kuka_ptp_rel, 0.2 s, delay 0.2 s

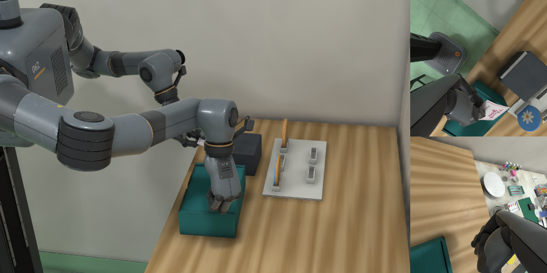R joints 77 49 -85 105 80 -88 127, 527 -91 936, -36 28 -89, 47 -77 -43, 0, tips 23 43 81, 23 47 124, 6 44 75, -13 40 67. L joints -10 48 -5 132 -134 79 17, 437 195 942, 85 -29 -45, 46 -4 89, 0, tips 16 -39 123, 24 -50 125, 6 -53 124, -14 -43 56. Torso joints 706. Base. Camera 727 -1244 1781, -17 85 -50, 99 16 -4

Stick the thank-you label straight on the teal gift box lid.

R: PTP_REL {A1 0.08, A2 0.07, A3 0.06, A4 0.16, A5 0.06, A6 -0.10, A7 0.09}
L: PTP_REL {A1 9.54, A2 -4.94, A3 -6.44, A4 -5.49, A5 -0.07, A6 6.38, A7 5.73}
